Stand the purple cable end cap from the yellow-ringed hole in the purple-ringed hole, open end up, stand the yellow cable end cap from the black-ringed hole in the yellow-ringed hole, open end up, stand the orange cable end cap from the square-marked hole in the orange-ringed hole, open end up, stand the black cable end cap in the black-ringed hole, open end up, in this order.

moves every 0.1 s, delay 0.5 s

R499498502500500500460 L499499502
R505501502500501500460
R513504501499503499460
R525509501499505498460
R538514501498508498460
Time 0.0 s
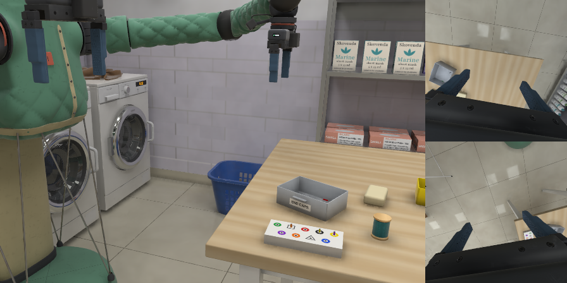C516 R446516398500600500542500591110e322480377 L545529512500600500542500591110e514490634

R548519501498510497460e549492503
R553521501497511497471
R555522501497512496500
R557523501497512496500
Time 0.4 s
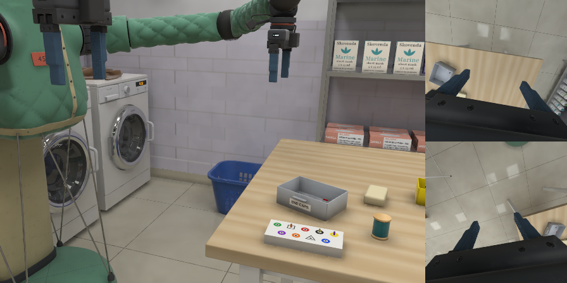C516 R450518398501600499544500590070e324479377 L545529512500600500542500591110e514491634

R555522501497511496500e558500511 L499498501
R556522501497512496500e560500514
R557522501497512496500
R556522501496512496500
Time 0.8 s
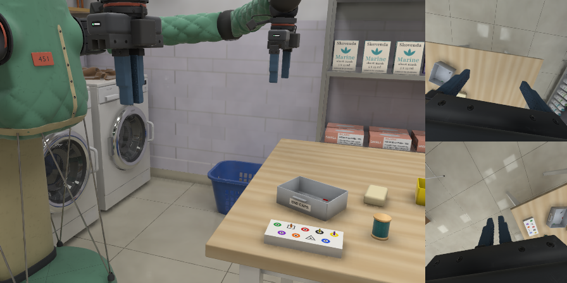C516 R472527398504600496558501582011e341476378 L545529512500600500542500591110e514491634

R557523501496512496500
R557523501496512497500e563511526
R557523501496512497500e565513530
R556521501496512497500e565515534
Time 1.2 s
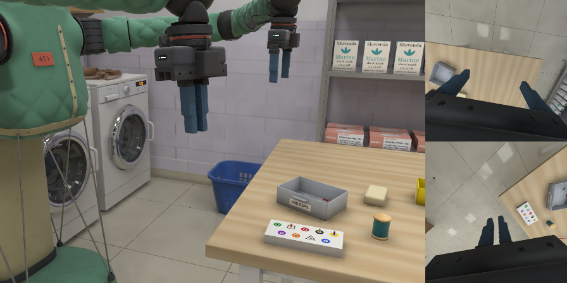C516 R496538397507599492571501570011e364476382 L545529512500600500542500591110e514490634

R556522501496512497500
R557522501495512497500
R548524501496510497500
R537525501497507498500 L499498501
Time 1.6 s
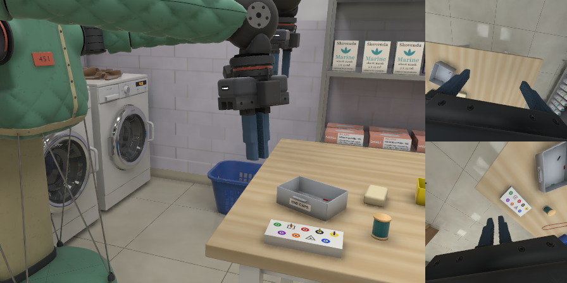C516 R522549397509599485583501556011e387479390 L545529512500600500542500591110e514490634

R522525500498505498500
R508524500
R500519499
R498512499
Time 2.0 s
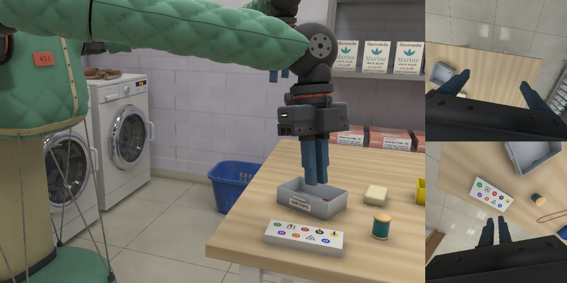C516 R544558397509597479591501542011e412485405 L545529512500600500542500591110e514490634

R498505500
R499501501499500500500
R499499501
hold
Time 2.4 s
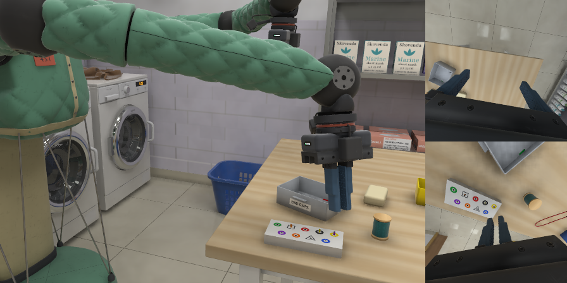C516 R555572398509597476594500535011e423493413 L546529512500600500542500591110e514490634

hold
hold
hold
R498496500
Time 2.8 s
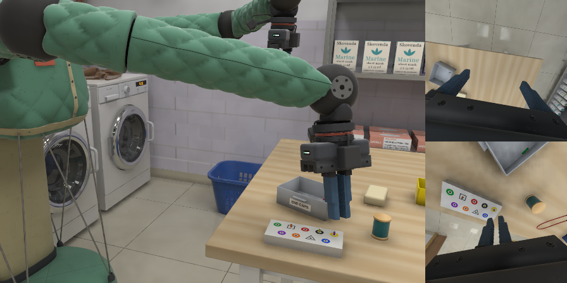C516 R555574398509597476594500535011e424495414 L545529512500600500541500591110e514490634

R497496500
hold
hold
hold
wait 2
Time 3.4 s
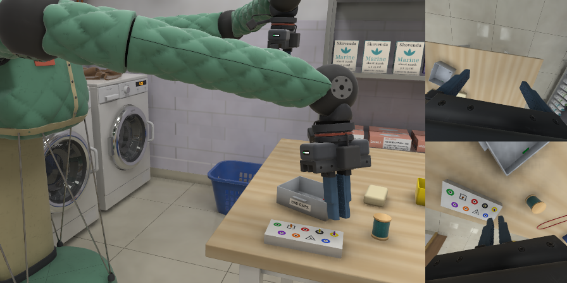C516 R555574397509597475594500535011e424494413 L545529512500600500542500591110e514490634

hold
hold
hold
R499498501
hold
R499498501
R499498501
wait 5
R499506500
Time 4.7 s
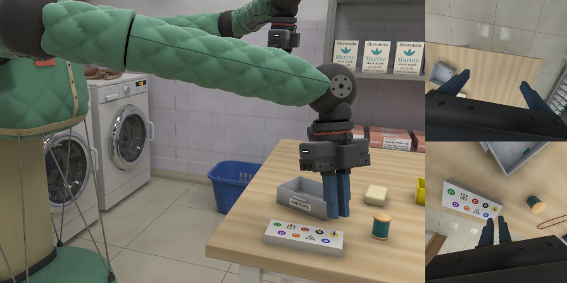C516 R555574398509597475594500535011e424494413 L546529512500600500542500591110e514490634

R499514500
R498515500
R499510499
R499506500
R498505501
R498503501
R499500500
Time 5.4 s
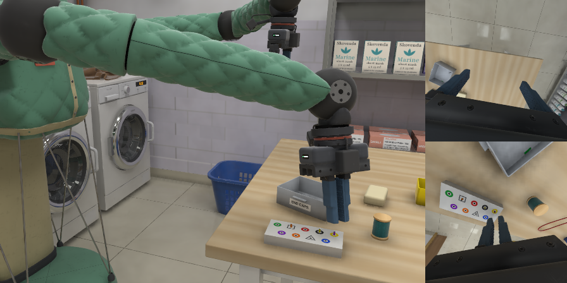C516 R555577398509597475594500535011e424496414 L545529512500600500542500591110e514490634

hold
hold
R498498501500500500495
hold
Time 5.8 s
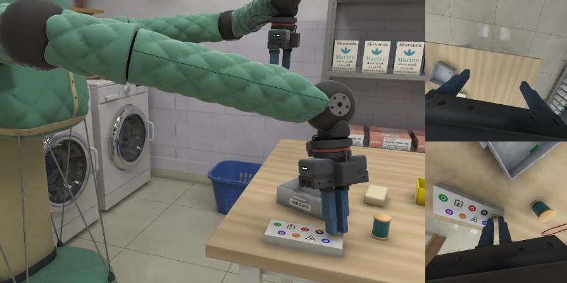C516 R555581397509597475594500535011e424498414 L546529512500600500542500591110e514490634

hold
hold
hold
hold
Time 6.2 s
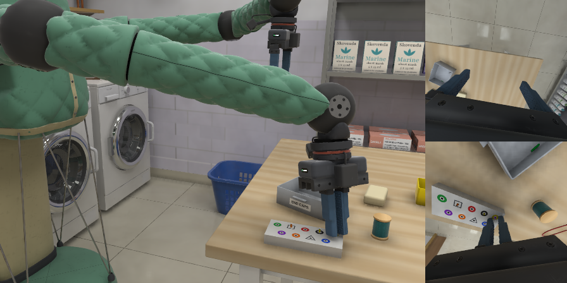C516 R555582397509597475594500535011e425499414 L546529512500600500542500591110e514490634

R499498500500500500497
hold
hold
hold
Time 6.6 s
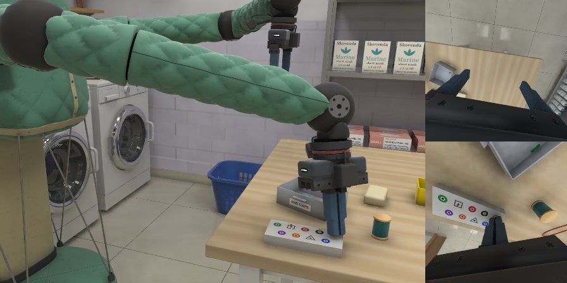C516 R554582397509597475594500535003e424499414 L545529512500600500542500591110e514490634

R499494501
R497490501500500500507
R487490501
R475492501
R465495502
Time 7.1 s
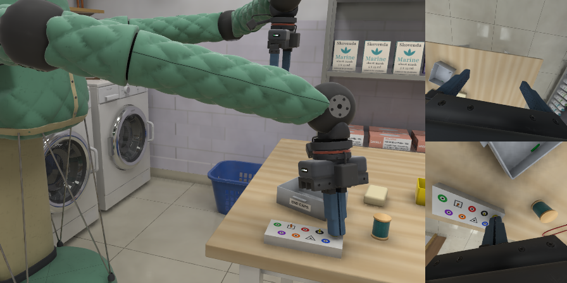C516 R555582397509597476594500535002e424499414 L546529512500600500542500591110e514490634

R459497502e475495480 L498498500
R464499502
R474499502
R482502502
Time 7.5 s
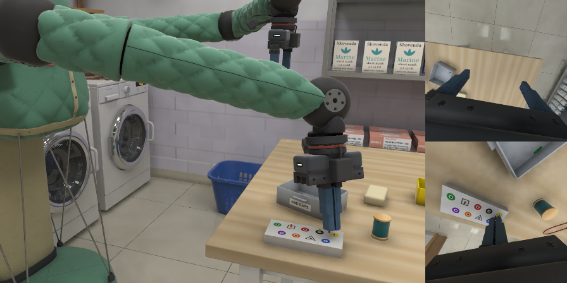C516 R551579397509596475594500535002e422497412 L546529512500600500542500591110e514490634

R488502501 L500499501
R494500501 L500499502
hold
hold
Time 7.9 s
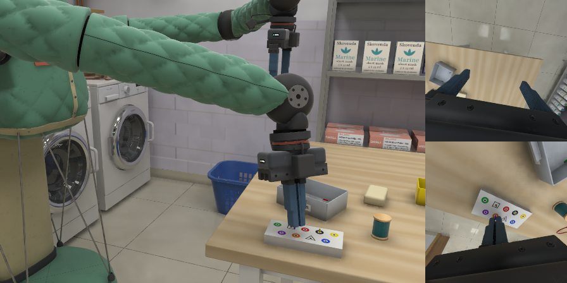C516 R537578398510596475594500535002e408491401 L545529512500600500541500591110e514490634

L499498501
R499498501
hold
hold
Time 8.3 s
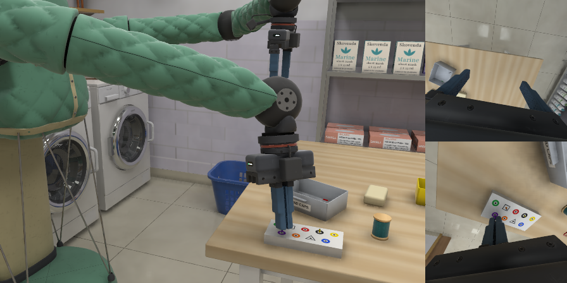C516 R532580398509597476594500535002e404491398 L545529512500600500542500591110e514490634

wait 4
R499499501
hold
R500500501
R500501501
R499501501
R499502501
R499503501
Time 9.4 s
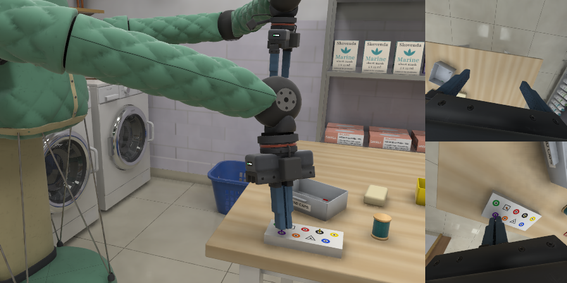C516 R532580398509597476594500535002e404491398 L545529512500600500542500591110e514490634

hold
hold
hold
R499498501500500500510
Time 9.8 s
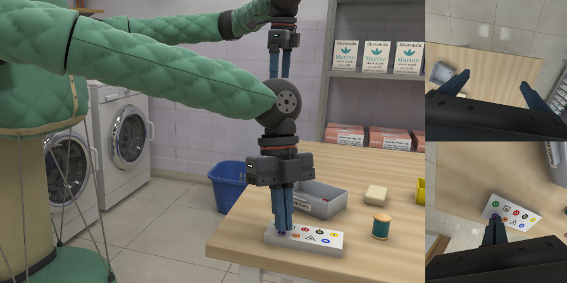C516 R532581398509597476594500535002e404492398 L545529512500600500542500591110e514490634

R499498501500500500509
hold
hold
hold
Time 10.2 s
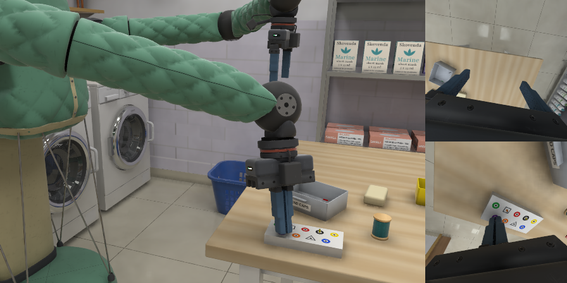C516 R532582398509597476594500535002e405492398 L545529512500600500542500591110e514490634

hold
hold
hold
R499494501
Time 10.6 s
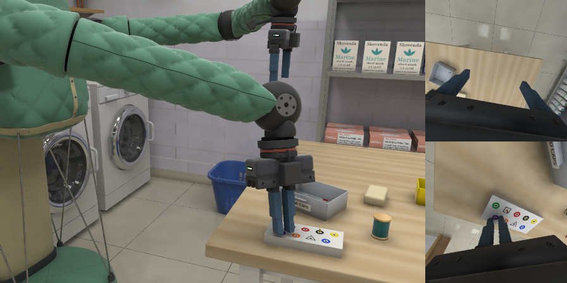C516 R532582398509597476594500535011e405492398 L545529512500600500542500591110e514490634

R500490501
R508491501
R517495502
R525498503
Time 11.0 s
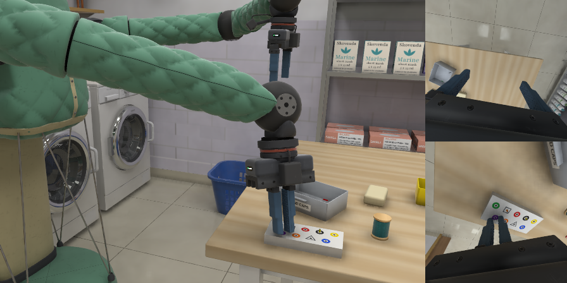C516 R532582398509597476594500535011e405492398 L545529512500600500542500591110e514490634

R529498503
R525497502
R518496502
R511497502500500499500
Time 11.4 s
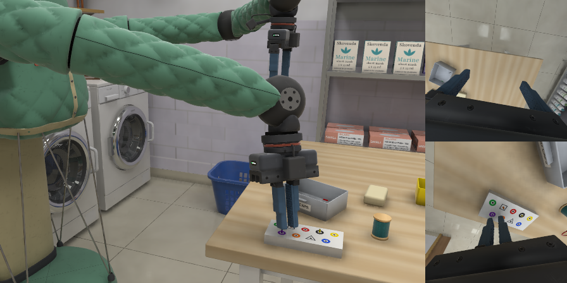C516 R534579398509597476594500535011e406492399 L545529512500600500541500591110e514490634

R507498502
L498498500
hold
R499498500
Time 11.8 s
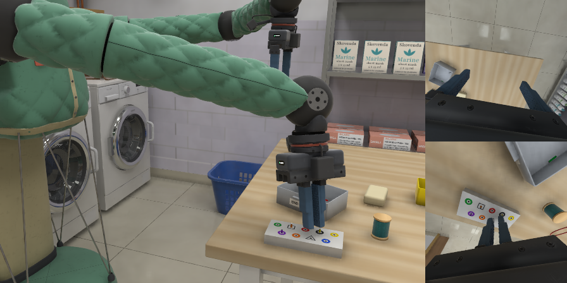C516 R546579399508597476594501535011e416494406 L546529512500600500542500591110e514490634

hold
hold
R499501501 L499498501
R499504500
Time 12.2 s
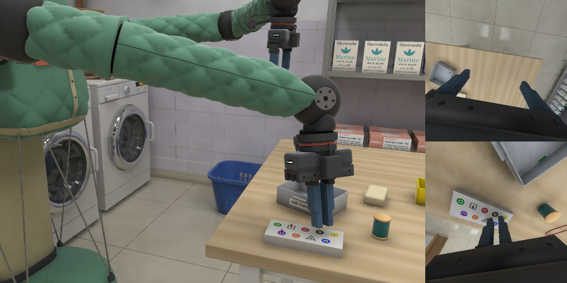C516 R549579399509597476594500535011e419495409 L545529512500600500542500591110e514490634

R499505500
R499503500
R499501501
hold
R499498501499500500495
hold
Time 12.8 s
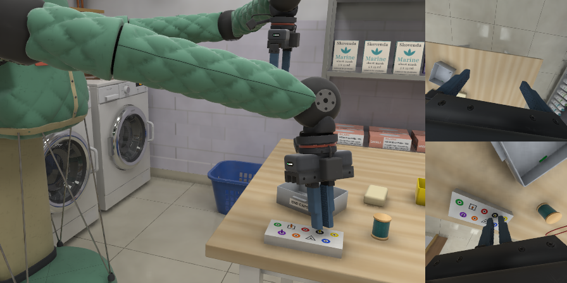C516 R549580399509597476594500535011e419496409 L545529512500600500542500591110e514490634

hold
hold
L499499500
hold
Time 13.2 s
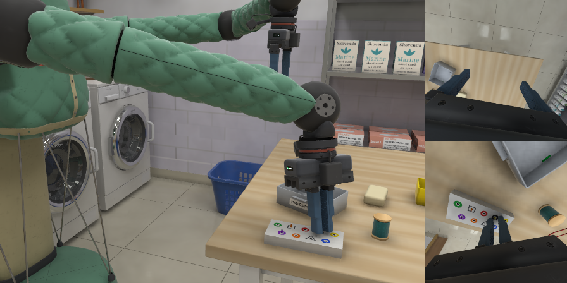C516 R549582399509597476594500535011e419497409 L545529512500600500542500591110e514490634

hold
hold
R499498500500500500497
hold
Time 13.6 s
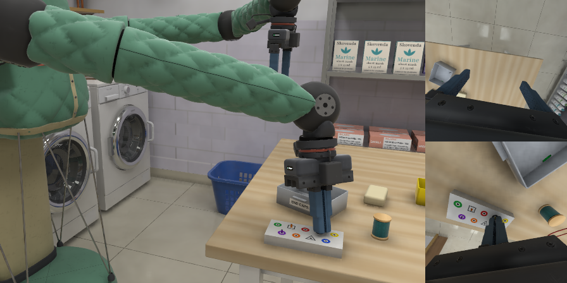C516 R549582399509597475594500535003e419497409 L545529512500600500542500591110e514490634

hold
R498498501500500499507
hold
hold
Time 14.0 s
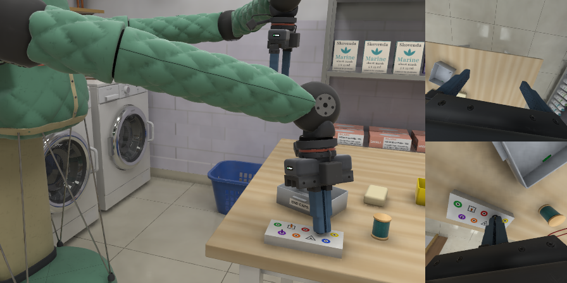C516 R549582399509597475594500535003e419497409 L545529512500600500542500591110e514490634

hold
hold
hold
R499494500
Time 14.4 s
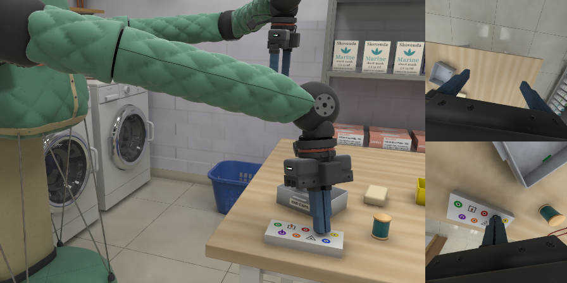C516 R549582399509596475594500535002e419497409 L545529512500600500542500591110e514490634

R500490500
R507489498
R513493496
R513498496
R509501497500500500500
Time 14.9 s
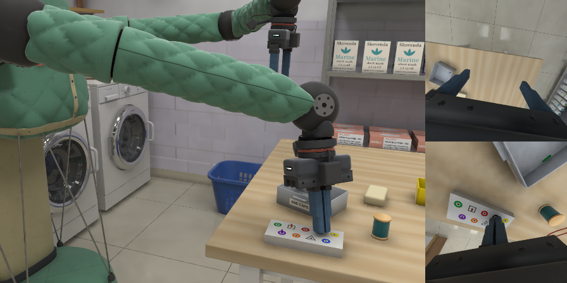C516 R549582399510596475594500535002e419497409 L545529512500600500542500591110e514490634

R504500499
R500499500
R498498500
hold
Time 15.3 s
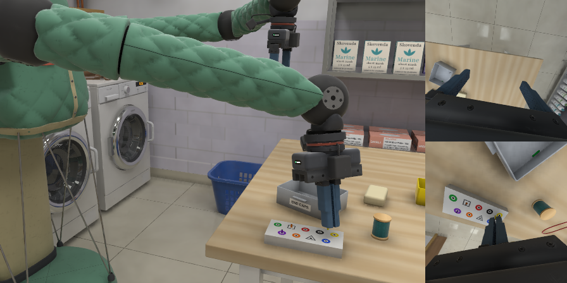C516 R553579398509597476594500535003e422496411 L545529512500600500542500591110e514490634

hold
hold
hold
hold
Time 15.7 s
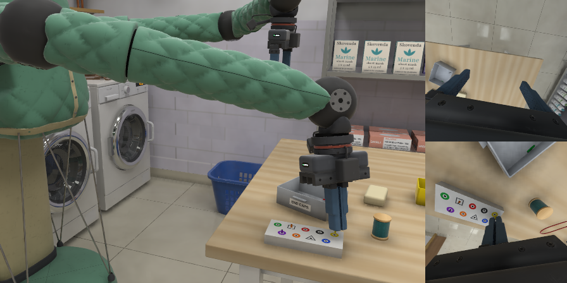C516 R555579397509597476594500535002e424498414 L545529512500600500542500591110e514490634

R499499500
R499500500
R499501501
R499502501
R498502500
R498502500
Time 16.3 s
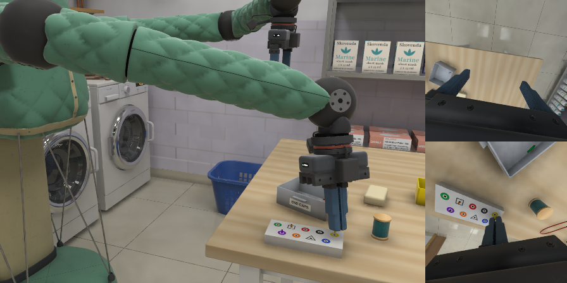C516 R555579397509597476594500535002e424498414 L545529512500600500541500591110e514490634

R499502500
hold
hold
hold
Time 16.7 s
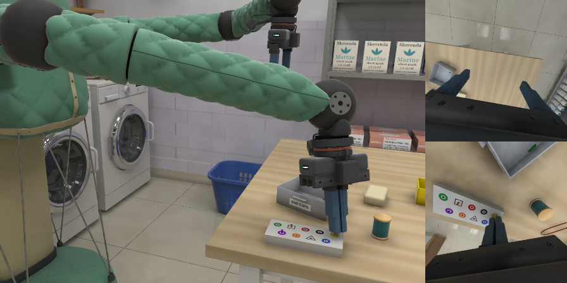C516 R555580397509597476594500535002e424499414 L545529512500600500542500591110e514490634

R498498501500500500510
R498498501500500500509
hold
hold
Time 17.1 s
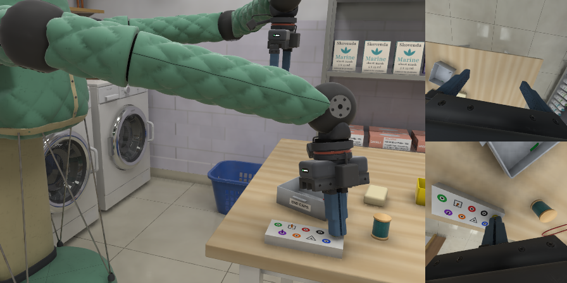C516 R555582397509597476594500535002e425499414 L545529512500600500542500591110e514490634

hold
hold
R499494500
R498491501
R490492504
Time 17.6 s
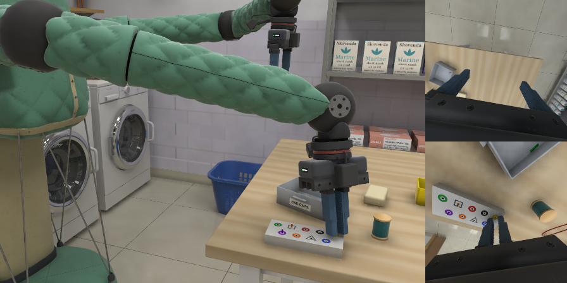C516 R555582397509597476594500535011e424499414 L545529512500600500542500591110e514490634

R480496507e495497495
R472497510e488496489
R469496511
R472498510
R478498508
